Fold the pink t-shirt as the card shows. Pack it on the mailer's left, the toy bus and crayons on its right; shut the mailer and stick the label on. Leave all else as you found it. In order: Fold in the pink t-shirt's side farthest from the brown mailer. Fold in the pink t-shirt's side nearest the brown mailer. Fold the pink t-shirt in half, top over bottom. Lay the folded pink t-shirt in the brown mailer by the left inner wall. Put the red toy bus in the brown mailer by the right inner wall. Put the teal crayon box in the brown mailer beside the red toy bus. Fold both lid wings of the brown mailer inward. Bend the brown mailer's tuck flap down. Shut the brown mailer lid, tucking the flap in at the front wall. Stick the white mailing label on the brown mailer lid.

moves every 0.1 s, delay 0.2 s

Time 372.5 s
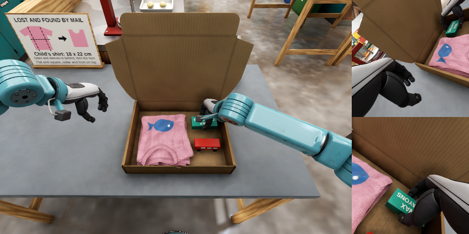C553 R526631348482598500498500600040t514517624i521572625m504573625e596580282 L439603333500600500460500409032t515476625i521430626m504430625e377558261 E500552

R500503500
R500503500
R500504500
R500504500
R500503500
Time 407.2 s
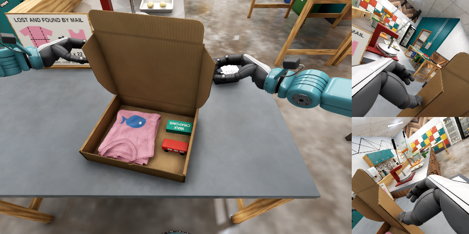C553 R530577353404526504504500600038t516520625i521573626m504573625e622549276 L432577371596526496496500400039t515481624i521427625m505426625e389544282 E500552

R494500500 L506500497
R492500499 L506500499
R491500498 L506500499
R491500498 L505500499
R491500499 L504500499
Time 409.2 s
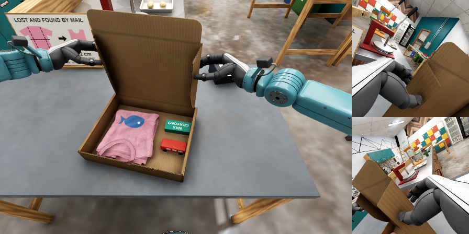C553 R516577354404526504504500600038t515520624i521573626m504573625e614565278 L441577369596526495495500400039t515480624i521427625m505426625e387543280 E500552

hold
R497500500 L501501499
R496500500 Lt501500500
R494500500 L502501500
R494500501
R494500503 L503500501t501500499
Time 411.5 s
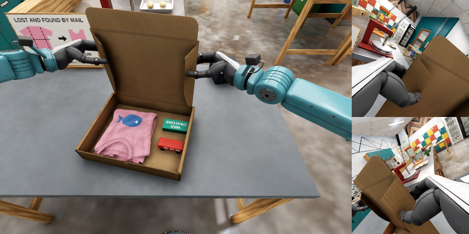C553 R511577356404526504504500600031t515523624i521569625m504571624e609568281 L444577369596526496496500400028t515473623i521430625m504428625e387543280 E500552

R498501500 Lt501490498i500508498m500504499
Rt501504500i500497500m500499501 Lt501490497i500508498m500504499
L501500499t502490497i500508498m500504499
Rm500499500 Lm500504499
Rt501505499i500496499m500498499 Lt501492498i500507498
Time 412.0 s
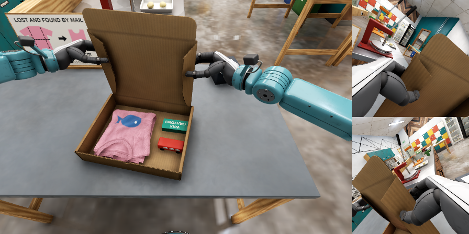C553 R510577356404526504504500600031t515524624i521569625m504571625e609569281 L445577369596526496496500400018t515468623i521436624m504434624e387543280 E500552

Lm500503500
Rm500498500 Lt500496499i500505499m500502500
Lt500498500i500503500
Lt500497500i500504500
R499500500500501500500t501506499 Lt501495499i500505499m500502500
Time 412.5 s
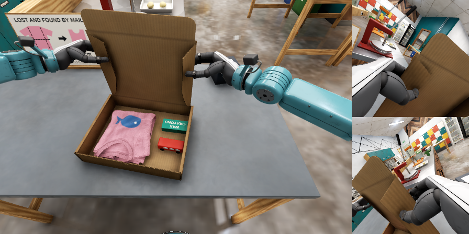C553 R510577356404526504504500600029t515524624i521568625m504569624e609569281 L445577369596526496496500400011t516465622i521439623m504438624e387543280 E500552

R499500500500502500500 Lt501493498i500506498
R498500500500503500500 Lt501492498i499506498m500503499
R496500501500503500500 Lt501491498i499508498m500504499
R496500501500504500500 Lt500497499i500504499m500502499
R496500501500504500500 Lt500498500i500504499
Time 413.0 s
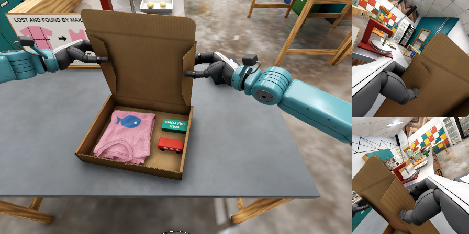C553 R510577356404526506507500600029t515524624i521568625m504568625e608572280 L445577369596526496496500400009t516464622i521441624m504439624e387543280 E500552

R496500501500504500500t500505500 Lt500499500i500502500m500501500
R495500501500504500500 Li500503500
R495500500500504500500 Lt500499500i500502500
R495500500500504500500 Lt500500501i500502500m500500501
R495500501500504500500t501502500 Lt500501501i500501500
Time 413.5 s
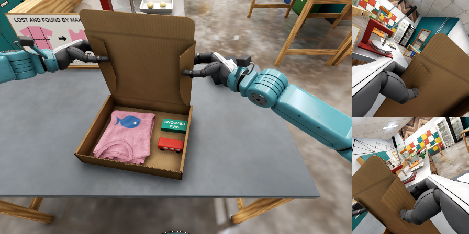C553 R508577357404527513513500599026t515526624i521566625m504568625e604578279 L445577369596526496496500400007t515463623i521442624m504440624e387543280 E500552

R494500501500504500500 Lt500502501i500501500
R494500500501504500500 Li500500499
R494500500500504500500
R496500500500504500500 Li500499500m500499500
R496500500500503500500t501503500i500496500m500498500 Lt501499500
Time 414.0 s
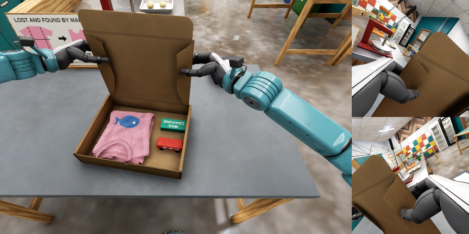C553 R507577357406527520521500598024t515528624i521566625m504568625e600583277 L445577368596526496495500400011t515466624i521441625m504440625e387543280 E500552

R497500500500502500500
Rt500503499i500495499m500497499 Lt500499499
Rt500505499i499494499m500496499
Rt501507498
Rt501505499i500496499
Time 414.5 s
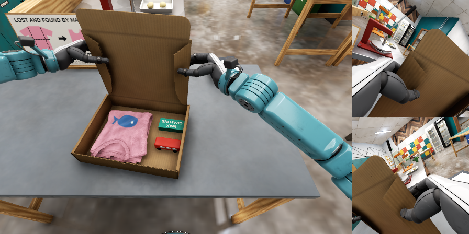C553 R505577358407527524525500597023t515528624i521566625m504567625e597586276 L445577368596526496495500400015t515468625i521439625m504438625e387543280 E500552

Rt501502500i500498500m500498500
hold
Rm500499500
Rt500501500i500499500
Rt500504499i500496498m500498499 Lt501497500
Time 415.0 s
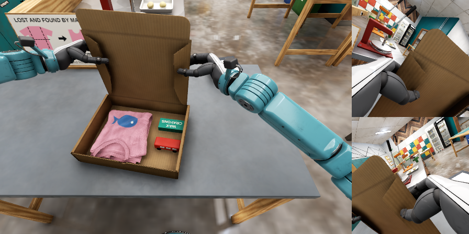C553 R505577358407527524525500597023t515528624i521565626m504566625e596586276 L445577368596526496496500400015t515469624i521439625m504438625e387543280 E500552

Rt501509498i500493498m500497499
Rt501513497i499490497m500495498
Rt501509498i499493498m500496499 Lt500498499
Rt501509498i500492498m500496499
Rt501507498i500493498m500496499
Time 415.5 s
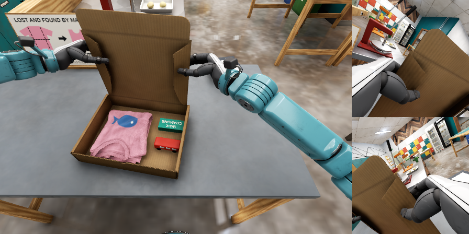C553 R505577358407527524525500597019t515531624i521564625m504565625e597586276 L445577368596526496496500400015t515469625i521439625m504438625e387543280 E500552

hold
R500500500 Lt501496500
Lt501494499i500502500
R501500500 L501500500
R503500501 L503500500t500496499m500501500
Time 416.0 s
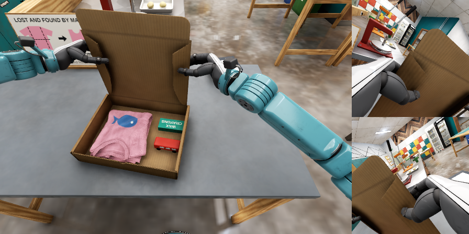C553 R505577358407527524525500597017t515531623i521563625m504564625e596586276 L445577368596526496496500400015t515469624i521439625m504438625e387543280 E500552

R506500501500499500500 L505500499500499500500t500498500
R509500502 L508500498
R511500502500499500500 L510500497500498500500t500499500i500501500
R513500503500498500500t501508498 L511500497500498500500
R514500503t501509498i500494498m500497499 L513501497500498500500
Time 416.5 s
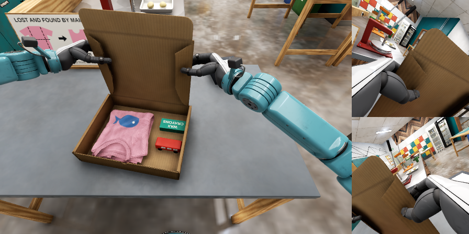C553 R508577358406527523524500597016t515531623i521561625m504563625e599585276 L447577368596526497497500400015t515468625i521439626m504438625e386543280 E500552

R516500504500498500500t501510497i500493498e516485500 L515501497500498500500
R516500504500497500500t500507499i500495499m500498500e518482500 L516500496500498500500t500499500m500501500
R518500504500497500500e517481500 L516500496500497500500
R518500503500497500500t500506499e517481499 L516500496500497500500
R518501503500497500500t500503499i500498500 L517500496500497500500i500502499
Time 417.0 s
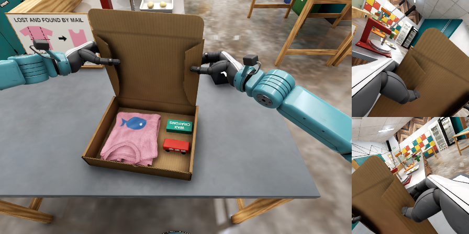C553 R515577359405527518519500598013t515533624i521560625m504561625e606578276 L455577367597526501501500400016t515469625i521438626m504437626e385543278 E500552

R518500504500497500500t500502499i500499500m501500500 L518500496500497500500
R518500504500497500500t500501500 L518500496500497500500
R517500504500497500500i499499500m500501500 L517500496500497500500
R514500503500497500500t500501500i499500500m500501500 L516500496
R512500502500496500500 L516500496500498500500
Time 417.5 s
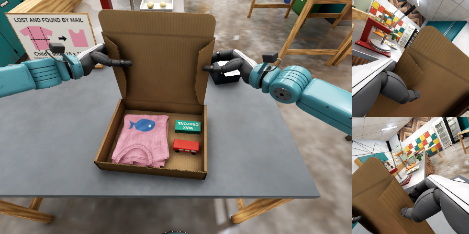C553 R524577361404526513514500599016t515530624i521561625m505562625e614567277 L463577365596526507507500400016t515469625i521438626m504437626e385546278 E500552

R514500504 L516500497500498500500
R516500505t501501500 L516500497500498500500
R514500503500499500500i501500500 L514500497500498500500
R510500502500498500500t501501500 L511500497
R506500502t501502499 L509500498500499500500
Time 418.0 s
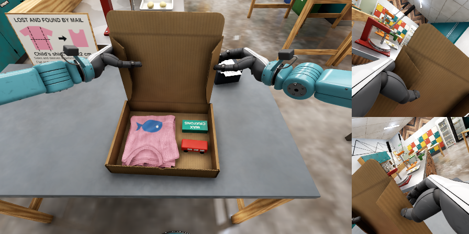C553 R532577363404526509510500600018t515529625i521562626m504563625e618545281 L471577364596526512512500401016t515469625i521438626m504437626e386550278 E500552

R503500501 L506500499
R501500500500499500500 L505500499
Ri500499500 L503500499
Rt501504500i500498499m500499500
Rt501505499i499497499
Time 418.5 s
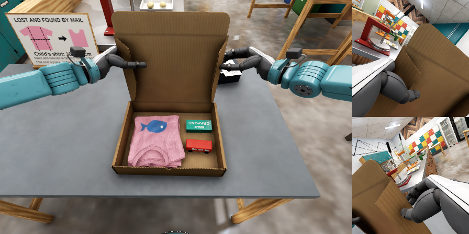C553 R536577364404526508508500600018t515529624i521562626m504563625e618539282 L474577364596526513514499401016t515469625i521438626m504437626e387553278 E500552

hold
hold
Rt501503500i500499500
R498500499
R498500497t501500500i500502500m500502500
R497500496t501496500i500505500m500506500
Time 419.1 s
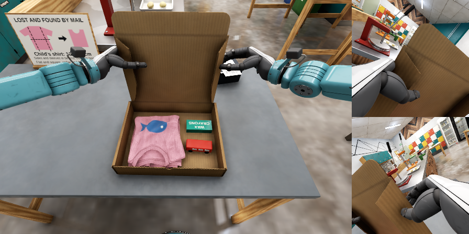C553 R536577363404526507508500600017t515530624i521562625m504562625e618539282 L474577363596526513514500401016t515469625i521438626m504437626e387553278 E500552

R496500496t501494500i500507500m500507500
R495501497t501494500
R495501498t501495500
R495500499
R494500500
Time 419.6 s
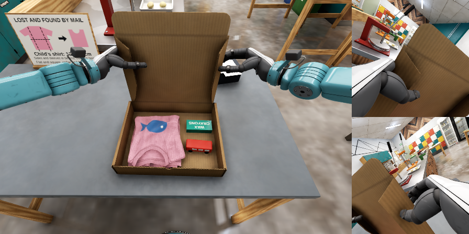C553 R535577362404526507508500600029t515525624i521569625m504569625e619540281 L474577363596526513514500401016t515469625i521438626m504437626e387553278 E500552

R493500500
R492500500
R492500501
R492500501
R494500501t501500501
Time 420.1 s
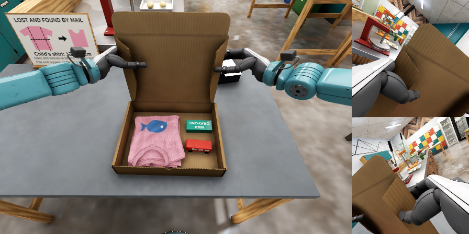C553 R531577362404526507507500600032t515523624i521569626m504570625e618542281 L474577363596526513514500401016t515469625i521438626m504437626e387553278 E500552

Rt501501501
hold
Rt501502500
Rt501502500
R499500501i500495500m500496500
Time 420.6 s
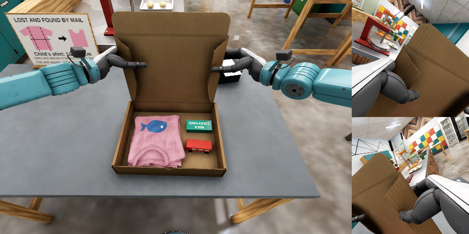C553 R529577362404526507507500600032t515523625i521569626m504570625e618545282 L474577363596526513514500401016t515469625i521438626m504437626e387553278 E500552

R498500502t500502499m500495500
R498501502i500498500
R497501502t501507499i500498499m500501500
R497500502t501513497i500494498m500500499
R497500503t502518496i500491497m500497498
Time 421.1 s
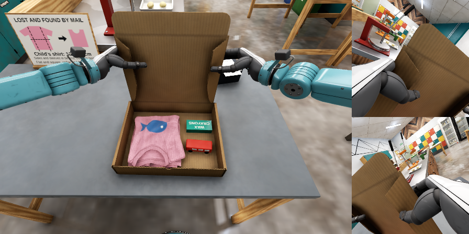C553 R529577362404526507507500600028t515523624i521567626m504566625e617545282 L474577363596526513514500401016t515469625i521438626m504437626e387553278 E500552

R498500503t501514497
R498500503t501511497i500492498m500497499
R498500502t501508498i500492498m500498500
Rt501508498m500498500
Rm500498500
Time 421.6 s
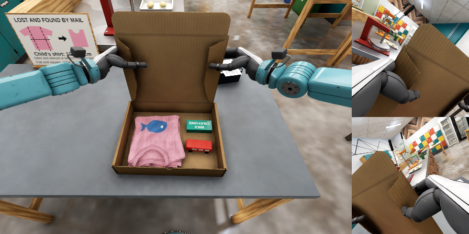C553 R528577363404526507508500600013t515534623i521561624m504563623e616546283 L474577363596526513514500401016t515469625i521438626m504437626e387553278 E500552

Rt501508498i499494499m500498500
Rt500506498
hold
Rt500502500i500497500
Rt500501500i500498500 Lt500499500i500501500
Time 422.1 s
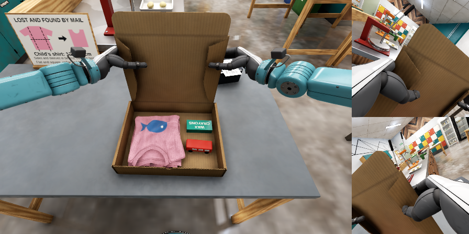C553 R527577363404526507508500600009t515536623i521559624m505561624e616546283 L474577363596526513514500401016t515469625i521438626m504437626e387553278 E500552

R499500499t501500500i500500499 L500500499t500499500i500499500m500501500
R499500498t500500499i500501499m500501500 L500500498t500501500m500499500
Rt500499500i500501500m500502500 L500500497t500502500i500498500m500498500
R500500499t500498500i500502500m500503500 Lt500503500i500498500m500497500
R500500499t500498500i500502500m500503500 L501500498t500503500i500497500m500497500
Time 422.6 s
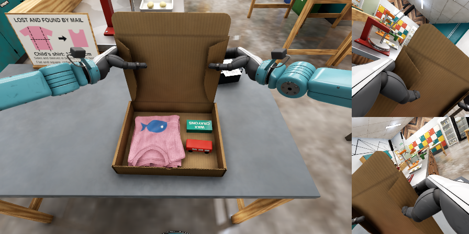C553 R527577363404526507508500600013t515534623i521561624m504562624e616546283 L474577363596526513514500401019t515470625i522436626m504436626e387553278 E500552

R500500499t501490501i500510501m500509501 L501500498t500508499i500492499m500493499
R500500499t501481501i500518500m500515501 L501500497t501514499i500485499m500488499
R500500499t501473500i500521500m500519501 L501500497t501520498i499479498m500484499
R500500499t501469498i500519500m500519500 L500500498t501524498i499479499m500483500
Rt501469496i500517500m500519500 L500500498t500526497i500484500m500483500
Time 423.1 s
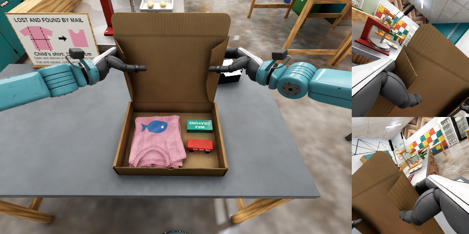C553 R527577362404526507507500600041t515519624i521575625m504575625e617547282 L474577362596526513513499401042t515482624i522424625m504426625e386553277 E500552

R501500499t500484499i500516500m500518500 L500500498t500526496i500487501m500483500
Rt500492500i500515499m500517500 L500500498t502525494i500490501m500482500
R502500499t499500501 L499500498t502519494i500493500m500487500
R502500498i500505499 L499500498t501510496i500494499
L499500498t499502499i500495499
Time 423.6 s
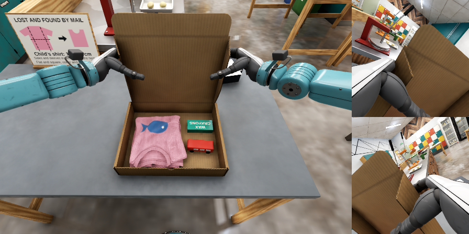C553 R528577362404526507508500600096t515486622i521603625m504603625e617547282 L474577361596526513513499401096t517521619i521398625m504398626e385553276 E500552

R501500499 L499500498t499496501i500495498
R502500499 L499500498t499492503i500497499
R502500498 L499501498t500491504
R502500498 L499501498t501491504
R502500499 L498500498t502491504
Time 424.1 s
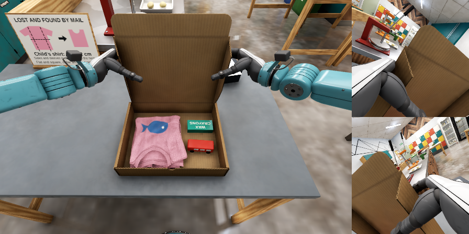C553 R529577361404526507508500600096t515488623i521606624m504606625e618547281 L473577359596526513513499401096t516522619i521394624m504394625e385553275 E500552

R502500499 L498499498t499491503
R505498498500500499500 L497500498t499492502i500501500
R510495498500500498500 L495500499t498494502
R515491498501501496500 L492500500t499499501i500501501
R519488498502502495500 L489499500t499503500
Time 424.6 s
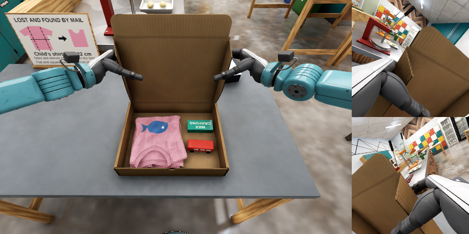C553 R531577360404527507508500600096t515488623i521606624m504606625e619546280 L472577358596526513513499401096t516509624i521393624m504394625e384553274 E500552

R521486497503502494500 L486500500t500504499i500501501
R522483497504502493500 L485501500
R518482497504503492500 L483500501
R510483497504503491500 L483500501
R503484496504503491500 L484500500
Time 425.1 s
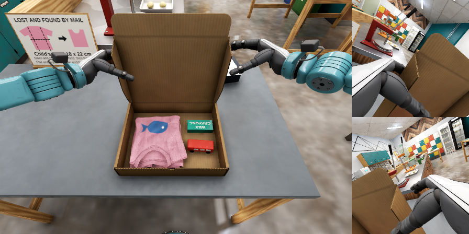C553 R541570359408536513511493599096t515488623i521606624m504606625e624537275 L465577358596526513514500401096t515511623i521394624m504394625e381551272 E500552

R500484497504503490500 L484500500
R499484497505504490500 L483500500
R498484497505504489500 L483500500
R498485497505504489500 L484501499
R497485497505504490500 L484500500
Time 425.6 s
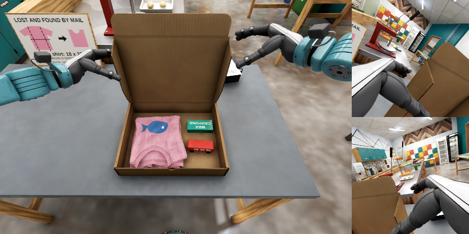C553 R543562358417550522515483597096t515488623i521606624m504606625e627540269 L456577358596526513514500401096t515512623i521394624m504394625e379547269 E500552

R496486497505504490500 L483501500
R496486497505503490500 L484501500
R496487497505503490500 L484501499
R496487497505503490500 L484502499
R495488497505504489500 L484504499
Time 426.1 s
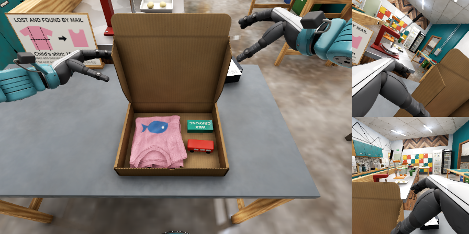C553 R542555357429563533518470594096t515488623i521606624m504606625e627539270 L448578358596526513513500401096t515512623i521394624m504394625e377545266 E500552

R495489498505504489500 L485504499
R495490498505504490500 L484504499
R495491498505503490500 L484505499
R494492498505503489500 L484506499
R493493499505504489500 L485507498
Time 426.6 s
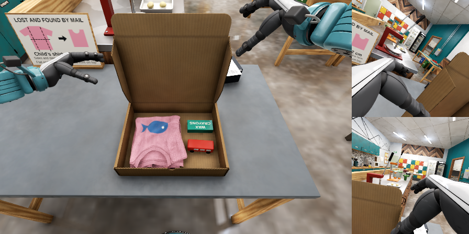C553 R540549356445571544517458589096t515488623i521606624m504606625e624536274 L439580357596526513513500401096t515512623i521394624m504394625e375544263 E500552

R491493499505504490500 L486507498
R488493499504504490500 L487506498
R484493499504504489500e484490519 L488505499
R481493499505504489500e480489521 L491504499
R478494499505504490500e477489522 L494503499
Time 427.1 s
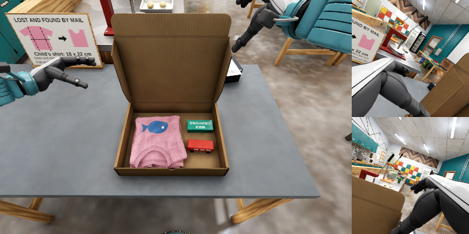C553 R536545355462575554514447584096t515488623i521606624m504606625e619533280 L432583356596526513513500401096t515512623i521394624m504394625e374545262 E500552

R476495500505503490500
R474495500505503489500 L500500500
R472496500505504489500
R471496500505504490500
R471497500504504491500e462489519
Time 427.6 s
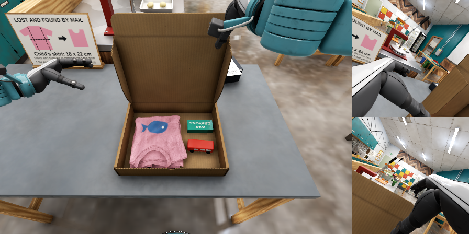C553 R524542355481575563508437577096t515488623i521606624m504606625e606527292 L430584356596526513514500401096t515512623i521394624m504394625e374545261 E500552

R473497500504503491500e465488515
R476497500504502492500e469490511
R480499500503502494500
R485499500503502495500
R490500500
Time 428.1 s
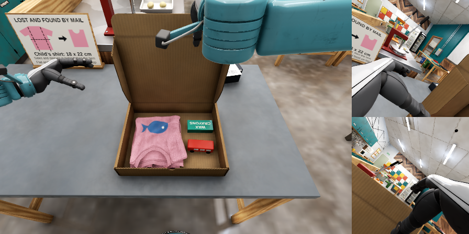C553 R511541356497572570502430572096t515488623i521606624m504606625e587523301 L430584356596526513513500401096t515512623i521394624m504394625e374546261 E500552

hold
R499500500500500500500
hold
hold
hold
hold
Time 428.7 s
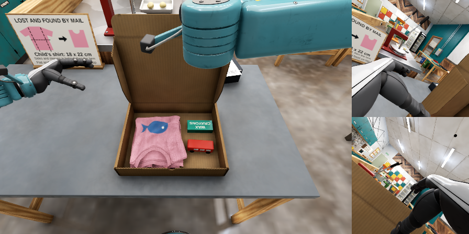C553 R508541356500570571501429570096t515488623i521606624m504606625e581522303 L430584356596526513513500401096t515512623i521394624m504394625e374546261 E500552

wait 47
R499501502t500510501i500492501m500495500
R498503505499500500500i500491501
R498505507498500500500t500509501i500492501m500495500
R498506508497500500500t500507500i500494500m500495500
R497507508497499500500t500507500i500494500m500495500
R497507506498499500500t500506500m500495500
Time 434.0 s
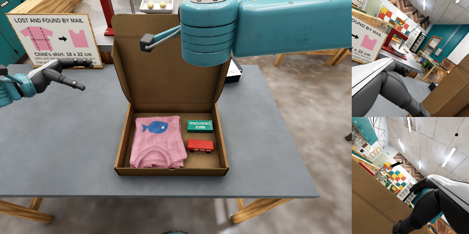C553 R507542357500571570501430571087t515497624i521597625m504602625e580523303 L430584356596526513513500401096t515512623i521394624m504394625e374546261 E500552

R498507505498500500500t500507500i500495500m500495500
R499507504497500500500t500507500i500494500m500495500
R499508502t500506500i500494500m500495500
R500508501498499500500t500505500i500495500m500495500
R500509500498499500500t500505500i500495500m500495500
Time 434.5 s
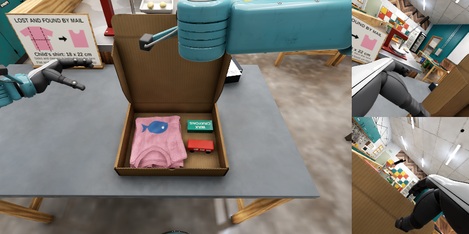C553 R506546360500575566500434575069t515507624i521589625m504594625e579525304 L430584356596526513513500401096t515512623i521394624m504394625e374546261 E500552

R500509500498500500500i500495500m500495500e501499500
R500509500498500500500t500504500i500495500m500495500
R500509500498500500500t500503500i500495500m500495500
R500508500498500500500t500503500i501495500m500495500
R500506500t500503500i501495500m500495500
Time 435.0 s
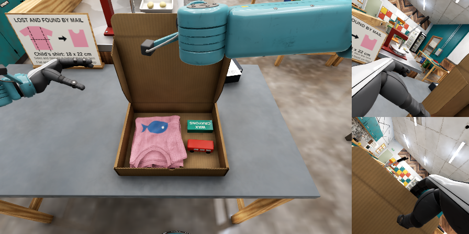C553 R506550360500577564500436577054t515514624i521581625m505586625e579525304 L430584356596526513513500401096t515512623i521394624m504394625e374545261 E500552

R500504500t500503500i500495500m500495500
Rt500503500i500495500m500495500
Rt500503500i500495500m500495500
Rt500503500i500495500m500495500
Rt500503500i500495500m500495500
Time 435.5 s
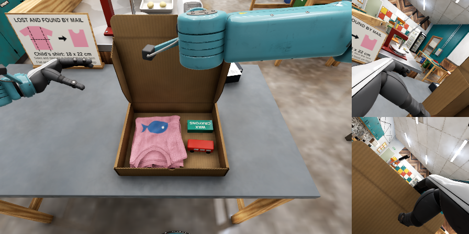C553 R506553360500578562500438578043t515518624i521573625m505579625e579527304 L430584356596526513513500401096t515512623i521394624m504394625e374545261 E500552

Rt500503500i500495500m500495500
Rt500503500i500495500m499495500
Rt500503500i500495500m499495500
Rt500504500i500495500m500495500
Rt500504500i500495500m500495500
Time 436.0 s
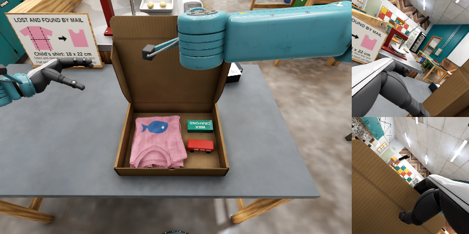C553 R506553360500578562500438578031t515522624i521566625m504571625e579527304 L430584356596526513513500401096t515512623i521394624m504394625e374545261 E500552

Rt500504500i499500500m500495500
Rt500504500i500501500m500495500
Rt500504500i500502500m500495500
Rt500504500m500495500
Rt500504500m500495500
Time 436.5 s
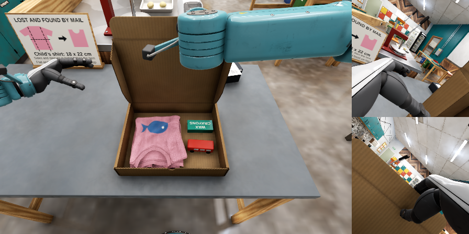C553 R506553360500578562500438578020t515528624i521562625m504563625e579527304 L430584356596526513513500401096t515512623i521394624m504394625e374545261 E500552

Rt500504500m500495500
Rt500504500m500495500
Rt500504500m500495500
Rt500504500m500495500
Rt500503499i500497499m500500499
